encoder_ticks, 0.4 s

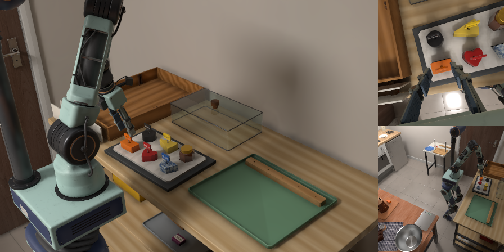R joints 2 23 56 132 -59 37 96, 345 266 115, 30 3 -95, 6 -100 -1, 50. Torso joints 396. Base. Camera -410 -1037 947, 55 68 -49, 76 -65 -5
2068,2310,2687,3547,1373,2468,3141,50,396,0,0,2048

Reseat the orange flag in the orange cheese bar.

1979,2315,2602,3591,1204,2426,3328,50,396,0,0,2048
